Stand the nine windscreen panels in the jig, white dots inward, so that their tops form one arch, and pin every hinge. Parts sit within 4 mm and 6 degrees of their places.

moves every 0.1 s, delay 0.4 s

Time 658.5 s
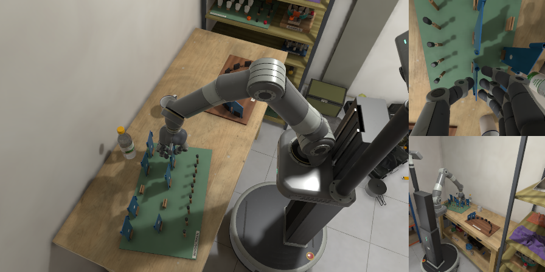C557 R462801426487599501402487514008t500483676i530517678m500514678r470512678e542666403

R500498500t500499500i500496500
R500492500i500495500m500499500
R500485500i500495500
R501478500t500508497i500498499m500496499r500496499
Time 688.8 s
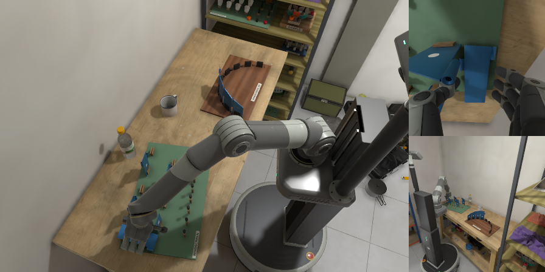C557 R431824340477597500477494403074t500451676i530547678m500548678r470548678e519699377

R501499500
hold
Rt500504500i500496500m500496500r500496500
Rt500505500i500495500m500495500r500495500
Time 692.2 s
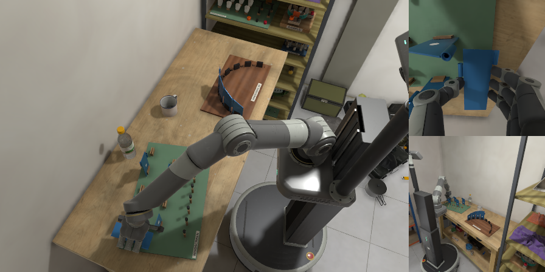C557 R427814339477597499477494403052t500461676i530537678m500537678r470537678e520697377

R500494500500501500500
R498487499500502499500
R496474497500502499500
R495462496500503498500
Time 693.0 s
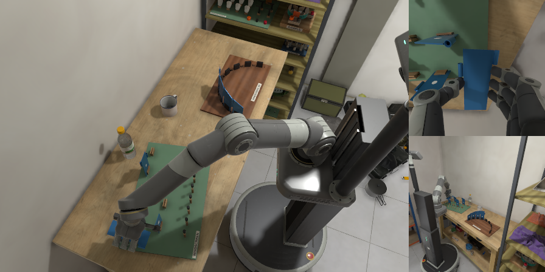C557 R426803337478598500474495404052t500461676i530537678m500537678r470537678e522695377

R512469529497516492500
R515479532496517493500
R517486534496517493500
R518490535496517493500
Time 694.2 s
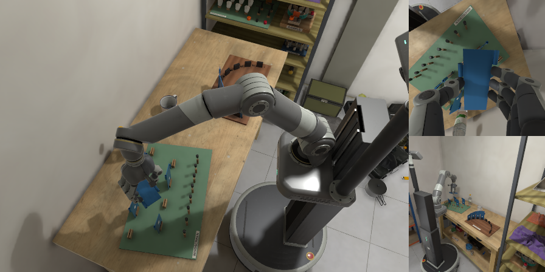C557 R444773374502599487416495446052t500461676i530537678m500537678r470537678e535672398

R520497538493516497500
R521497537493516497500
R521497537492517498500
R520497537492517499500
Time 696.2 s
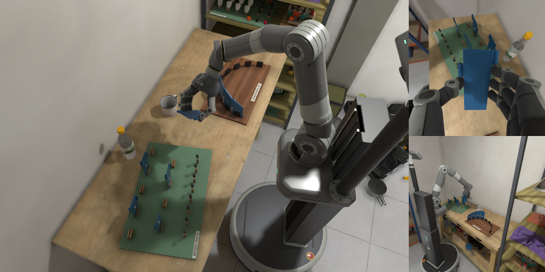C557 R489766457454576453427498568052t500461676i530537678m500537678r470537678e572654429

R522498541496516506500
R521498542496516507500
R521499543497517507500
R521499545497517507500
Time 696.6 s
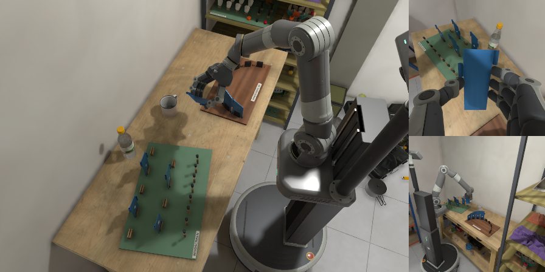C557 R499765474437567462447498585052t500461676i530537678m500537678r470537678e576654433

R521499546497516508500
R521498547498517508500
R521499548499517508500
R521499549500517508500
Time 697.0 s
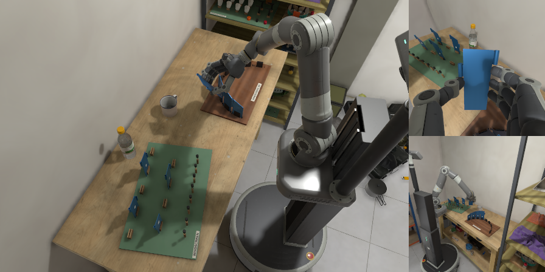C557 R508764494422558476470499595052t500461676i530537678m500537678r470537678e578656440

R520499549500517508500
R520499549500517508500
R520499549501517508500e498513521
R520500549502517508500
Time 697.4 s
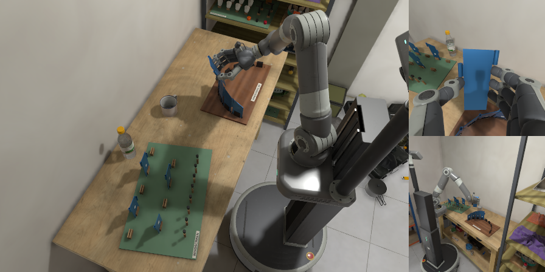C557 R517763517412547497496499600052t500461676i530537678m500537678r470537678e578660450

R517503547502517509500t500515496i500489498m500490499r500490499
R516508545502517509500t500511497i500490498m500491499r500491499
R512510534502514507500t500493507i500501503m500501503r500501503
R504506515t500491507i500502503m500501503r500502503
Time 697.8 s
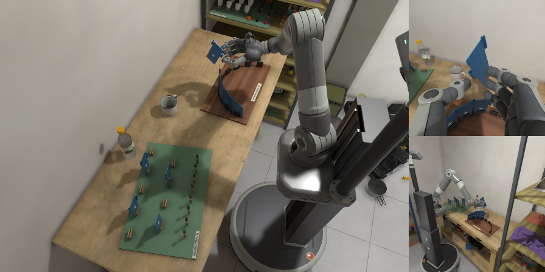C557 R526762539409536520521499598020t500482670i530525676m500525675r470525675e578665459

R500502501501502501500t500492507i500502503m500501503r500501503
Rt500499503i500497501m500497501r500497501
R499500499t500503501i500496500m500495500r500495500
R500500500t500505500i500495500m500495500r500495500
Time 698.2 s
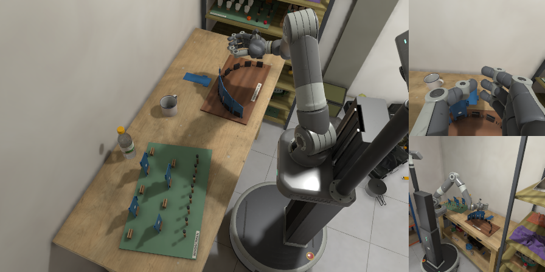C557 R532765554411527537538500592015t500484673i530521677m500521677r470521677e578671467

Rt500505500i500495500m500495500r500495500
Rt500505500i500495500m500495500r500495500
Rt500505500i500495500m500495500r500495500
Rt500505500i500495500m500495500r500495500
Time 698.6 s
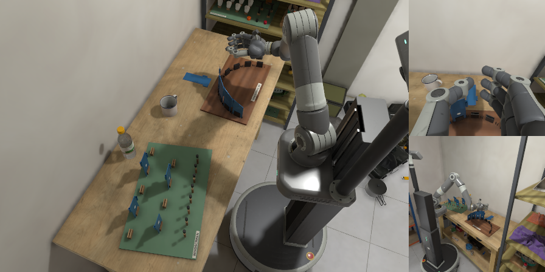C557 R532765554411526537539499592011t500483676i530518678m500517678r470518678e578671467

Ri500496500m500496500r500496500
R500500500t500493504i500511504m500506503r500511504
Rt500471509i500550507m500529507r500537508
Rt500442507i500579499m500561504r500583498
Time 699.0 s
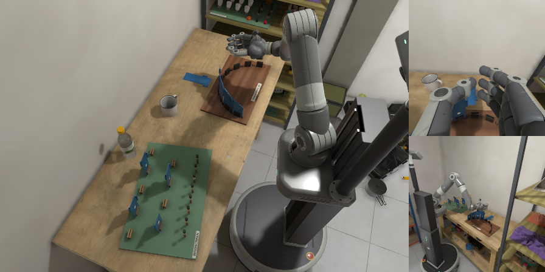C557 R532765554411526538539499592000t500489676i530512678m500512678r470512678e578671467

Rt500431499i500596478m500562500r500598478
Rt500447495i500565478r500570478
Rt500465492i500540478m500530493r500535482
Rt500481494i500517488r500516489
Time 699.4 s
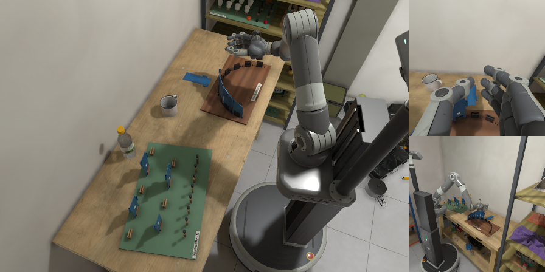C557 R532765554411526537539499592046t500467684i530551686m500536685r470545687e578671467

Rt500489496i500510492r500511491
Rt500497497m500501498r500508493
R500500500500499499500t500508498m500490499
R499500501499497498500
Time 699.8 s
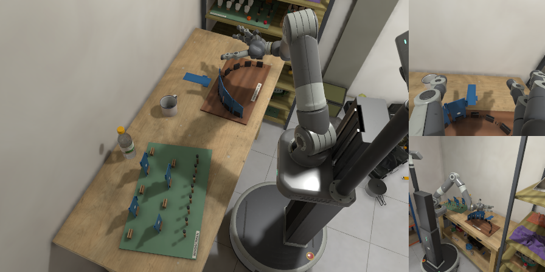C557 R532765554411526537539499592149t500414679i530620661m500586680r470617664e578671467

R498500502498493495500t500510499m500489500
R498499503498490493500t500508499m500489500
R497499503498488491500t500508500m500489500
R497500503498487489500t500506500m500489500
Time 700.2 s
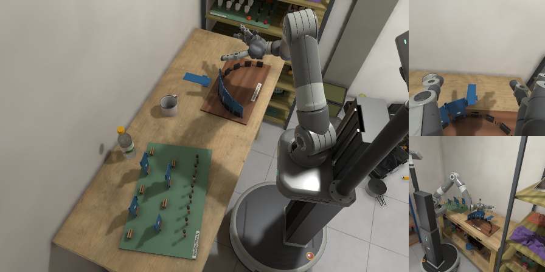C557 R531766554411528535537499593140t500417677i530625657m500581678r470620661e578671467

R496500503498486488500t500506500m500489500
R496500504498485488500t500506500m500489500
R496499504499485489500t500507500m500489500
R496500504500486489500t500508500m500489500
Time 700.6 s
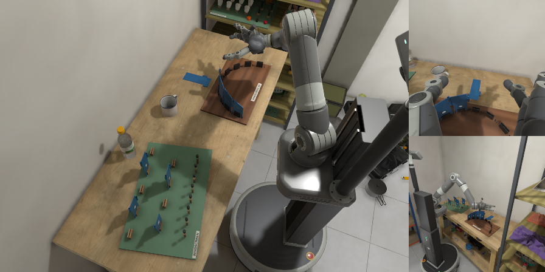C557 R530766555410541518519499598119t500426676i530624657m500568678r470620661e577673469

R495500503501486489500t500509500m500489500
R494500503501486489500t500509499m500488496
R494500503502486489500t500509499m500488490
R494501503503485489500t500509499m500490488
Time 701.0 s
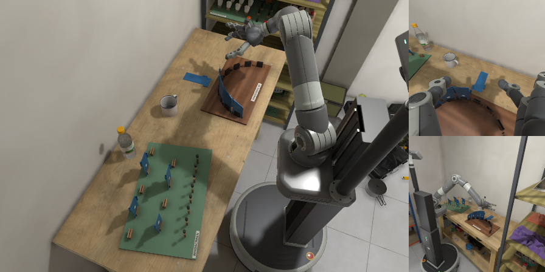C557 R529766556417556498497499600100t500432677i530624657m500556678r470620661e575677473

R493501502503485490500t500509500m500495493
R493501502504485490500t500509500m500498496
R493501503504485490500t500512493m500500499
R493501503505486491500t500512489
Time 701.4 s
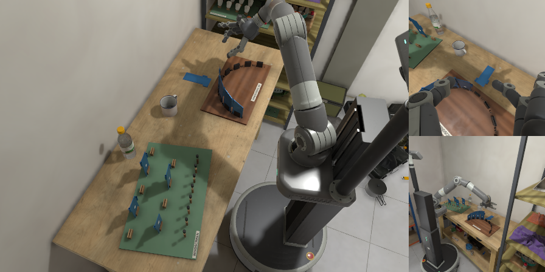C557 R527767557431570482474499597075t500442676i530624657m500540670r470620661e572683477

R493503503505486491500t500506497m500497499
R493503502506485491500t500506504i500497502m500488497r500501499
R493503502506485492500t500500499i500500499m500501500r500504496
R492503502507485492500t500504496i500501499m500499500
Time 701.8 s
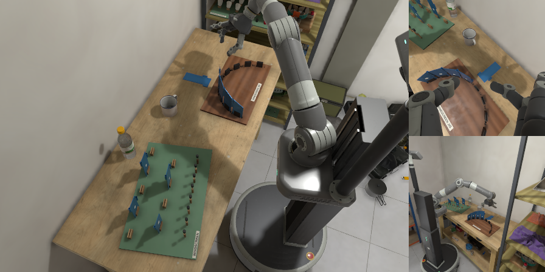C557 R524768558447581473452498588060t500455671i530624657m500538666r470620661e568689481

R492503502507485492500t500507494i500501499m500495498r500502498
R492503502507485493500t500500494i500505495m500504500r500505495
R491504502508485494500m500505501r500503497
R491505502508484494500t500496498i500505496r500507494
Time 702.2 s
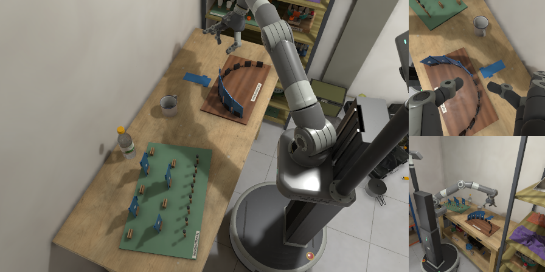C557 R521769559465589471433498574052t500460669i530620661m500535666r470619662e564695483

R491505501508484495500i500503497
R491506502508485496500i500503497
R491506502508485496500i500505496r500503497
R490507502509484496500i500503497
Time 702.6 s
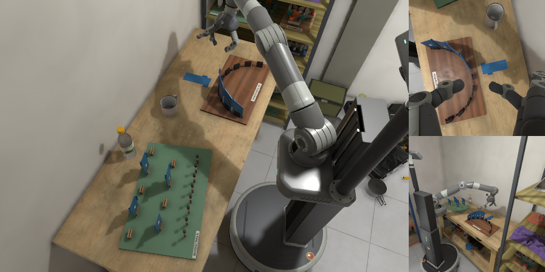C557 R518771560481595475417498556053t500461663i530620661m500537666r470618663e558699483

R488508502509484497500
R488508502508484498500i500505496
R488509503507483499500i500503497
R487510503507483499500i500506494
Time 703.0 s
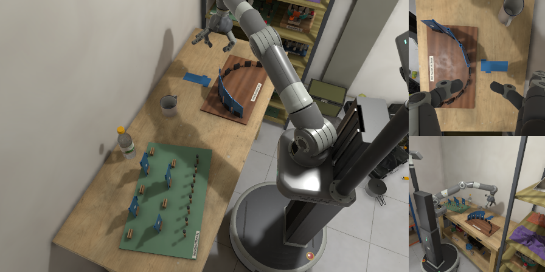C557 R514774562492598484406498534056t500459664i530620661m500538666r470624657e553699480

R486513503507483499500e489501493
R484514504506483500500i500503497e490504495
R483516505505483501500e493508500
R481517505504482501500
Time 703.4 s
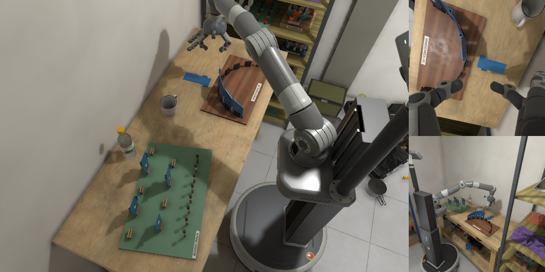C557 R508779563497600494400498508056t500459664i530619662m500538666r470625657e550699477

R481518504503482501500i500507494
R481519504503482501500
R483520504503482501500
R485520504502482502500
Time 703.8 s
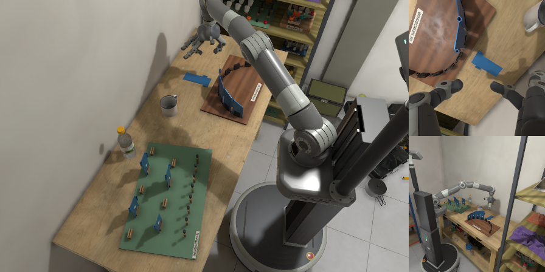C557 R501786565498600501402498480056t500459664i530617663m500538666r470625657e546703477

R487521503502482502500
R488521503502482501500
R489521501501482501500
R491522501501482501500
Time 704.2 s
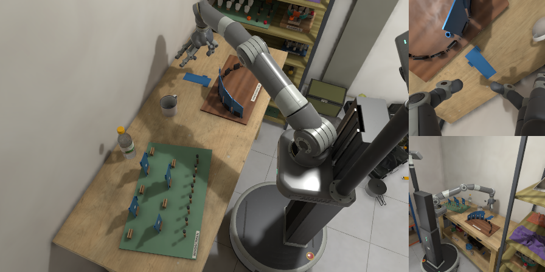C557 R493795567496600503412497453056t500459664i530624657m500538666r470625657e544711480

R494522500501482501500
R496523499500483501500
R498523498500483501500
R500524497500483500500
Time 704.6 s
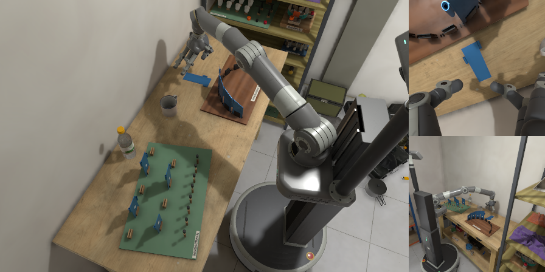C557 R488804568493600503429498430056t500459664i530625657m500538666r470625657e543718482

R502521496500485500500
R503516497500488500500
R502511498500491500500
R502508499500495500500
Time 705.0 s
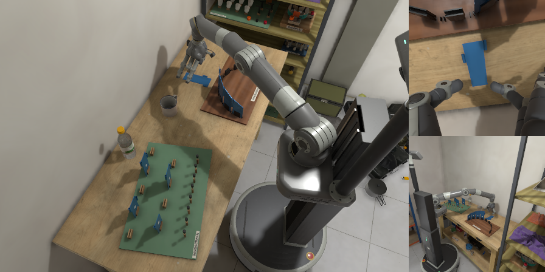C557 R487815567492600501450497413056t500459664i530625657m500538666r470625657e544724484

R501504499500498500500
hold
hold
hold
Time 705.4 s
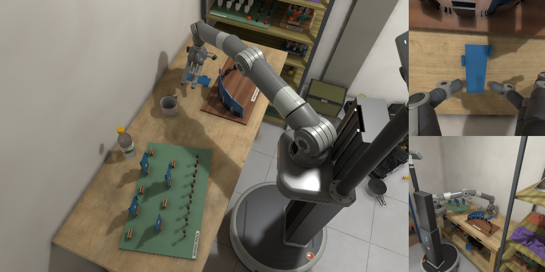C557 R488821566492600500463497407056t500459664i530625657m500538666r470625657e544726485

R500511499
R500523499500501501500
R500526500
R500521500
R500514499
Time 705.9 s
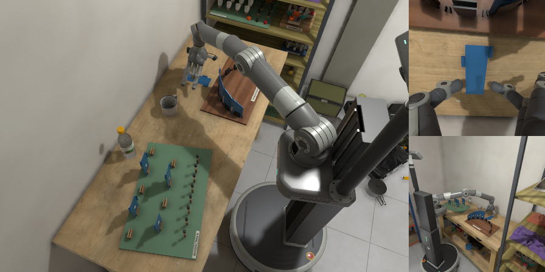C557 R488821566492600500464497407056t500459664i530625657m500538666r470625657e544726485

R500508500
hold
R501502500
hold
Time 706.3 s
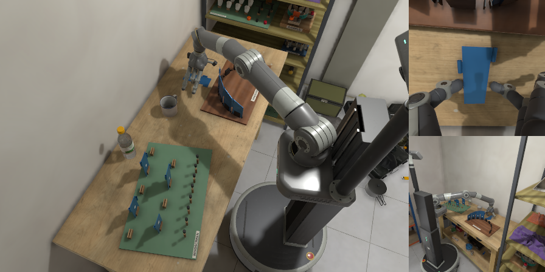C557 R488832565492600500463497407056t500459664i530625657m500538666r470625657e544732486

hold
R500505499t500504494m500495494
R500508499
R500508499t500504495
Rm500496498
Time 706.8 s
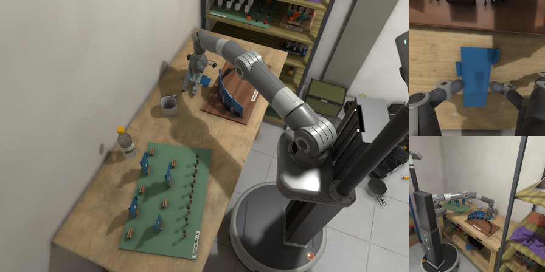C557 R488833566492600500463497407055t500460664i530625657m500538666r470625657e544732486

Rt500499505i500499500m500498500r500499501
Rt500500505i500497503m500496500r500495504
Ri500495504r500493506
Rt500501503i500497503r500493506
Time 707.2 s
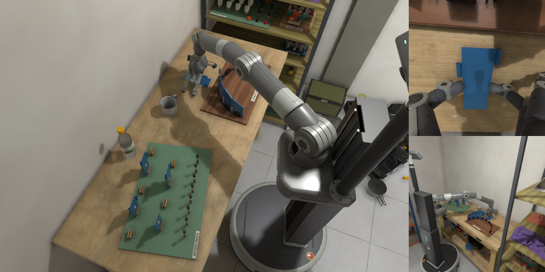C557 R488835566492600501463497407048t500463658i530625657m500534660r470625657e544733487

Ri500497502r500493506
Ri500495504r500493505
Rr500496503
Rt500501501i500495504
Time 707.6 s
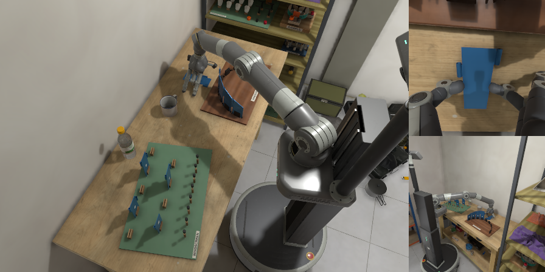C557 R488834566492600501463498407048t500463660i530620661m500534661r470620661e544733486

R500502498i500497502r500498501
R500500498
R500497499
R500493499i500498501
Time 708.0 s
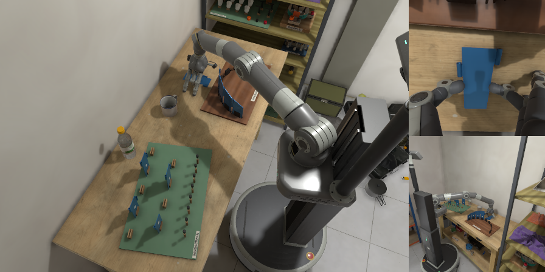C557 R488834566492600501463498407048t500463661i530615665m500534661r470613666e544733486

R500489499t500503498i500498501m500496498
R500485500t500504496i500497502m500494497r500499501
R500481500t500506494i500496502r500497502
R500480500i500495503m500492498r500495503
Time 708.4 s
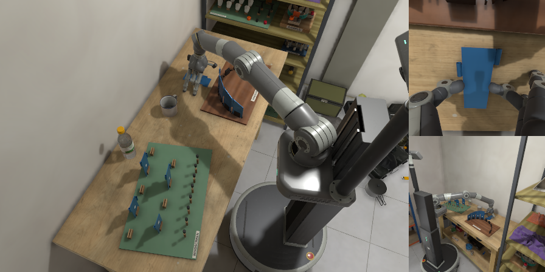C557 R488833565492600500463497407047t500463662i530613666m500533661r470611667e544731486

R500487499t500507496i500494504m500491497r500494504
Ri500494504m500490497r500493504
Ri500493504m500488496r500493504
hold
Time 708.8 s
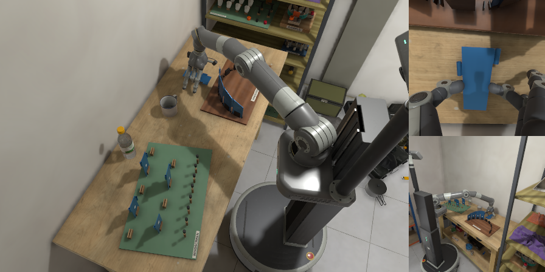C557 R488826565491600500463497407048t500463659i530609669m500534661r470609669e544726486

R501499500t500507497i500495502r500494503
R501498500500501500500i500495502r500495502
R500497501500503500500
R500494501500507500500i500497502r500497501
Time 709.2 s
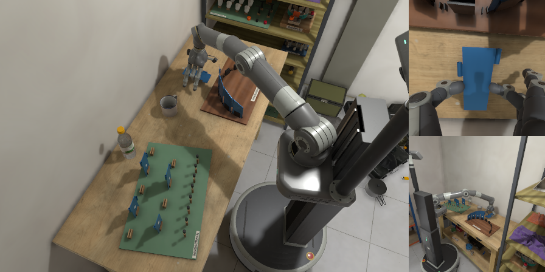C557 R488824565492600500463497407048t500463659i530602673m500534661r470602673e544726485

R501491501500510500500
R502487502500514500500
R502484503500517500500
R503483503500517499500
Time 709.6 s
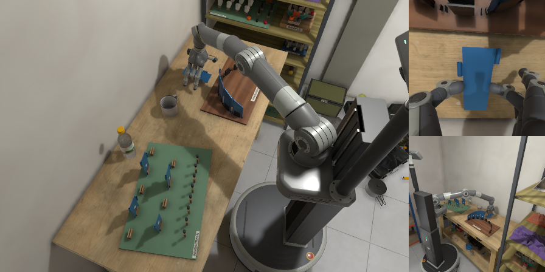C557 R488823566492600500459497409048t500463658i530597675m500534661r470596675e544725485

R504484502499518499500
R504484502499518499500
R504484502499518499500
R505484501499518499500
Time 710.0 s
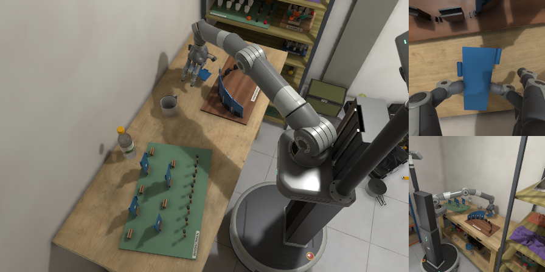C557 R489817567492600502440497420048t500463658i530595676m500534661r470595676e544721484

R506484502499518499500
R507484502499518499500
R508484501498518499500
R509484500497518498500
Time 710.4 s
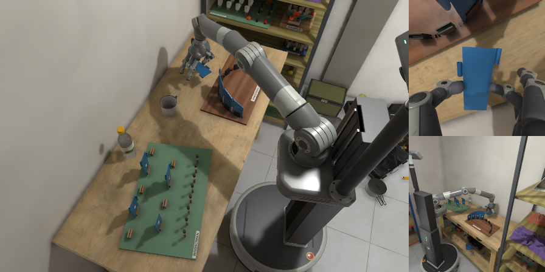C557 R491810568494600503420497441048t500463658i530595677m500534661r470595676e544718483

R511485500497518498500
R513486500497518499500
R514485500497517499500
R515485499496517499500
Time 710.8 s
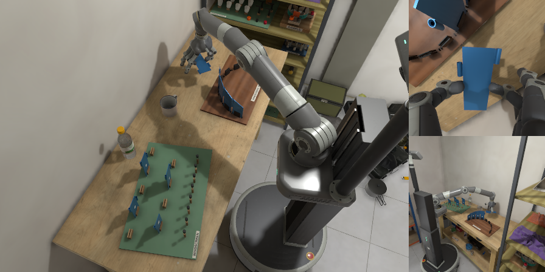C557 R494803568496600502406497466048t500463658i530595677m500534661r470595676e544716482

R517486498495518500500
R520486497494518500500e506493501
R523486497494517500500
R524488496493516501500
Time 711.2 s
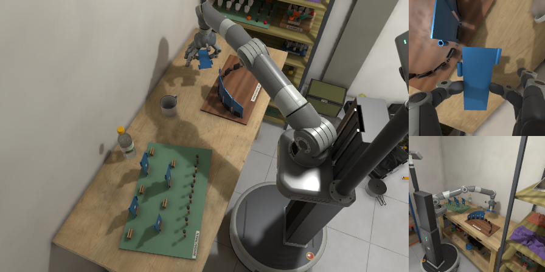C557 R500796568498600498400498493048t500463658i530595677m500534661r470595676e546713483

R526489496492516502500
R527489496492516502500
R525490496492516503500
R522492497491516504500
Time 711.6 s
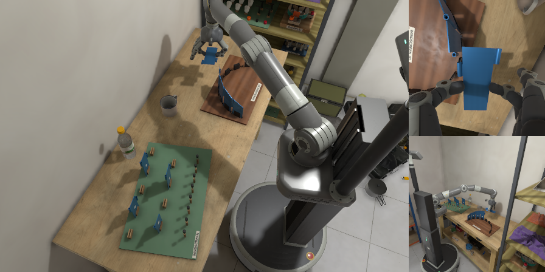C557 R509790567496599490402498521048t500463658i530595677m500534661r470595676e550709483

R521493499491516504500
R519495500491515505500
R517496500491515506500
R515497501492515506500
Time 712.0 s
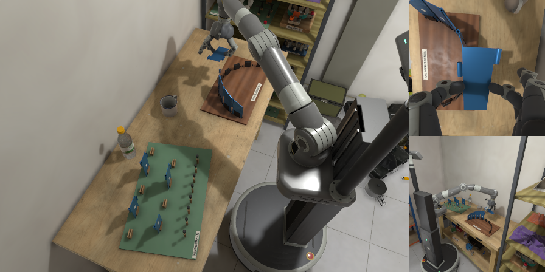C557 R520785565488597480411498545048t500463658i530595677m500534661r470595676e557704485

R514498502492514507500
R512498503492514508500
R511500503492514509500
R509501503493514509500
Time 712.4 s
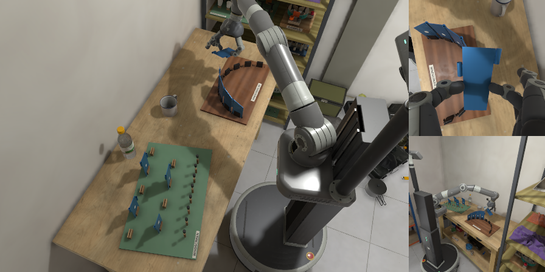C557 R528783565474592472424498565048t500463658i530595677m500534661r470595676e565703489

R508501504493514510500
R506502505494514510500
R505503505494514511500
R504503505495514511500
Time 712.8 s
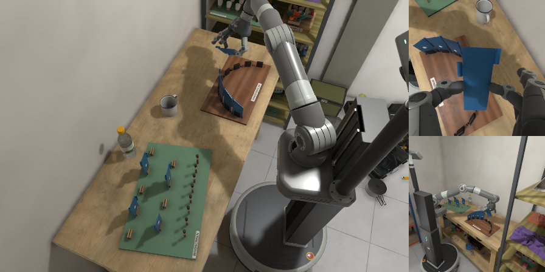C557 R533783566456585469441499580048t500463658i530595677m500534661r470595676e573704491

R505504505496514511500
R504504504496514512500
R503505503497514512500e507494498
R502506502498515511500
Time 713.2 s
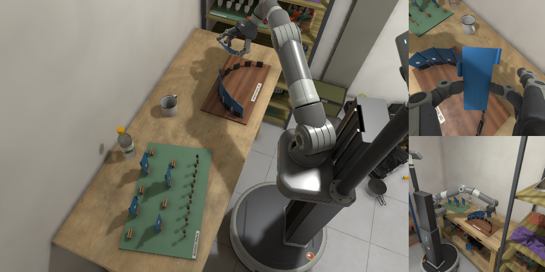C557 R535784568437573473459499591048t500463658i530595677m500534661r470595676e579703493

R501507502498515510500
R501506502499515511500
R501507502500515511500
R500508501500515510500
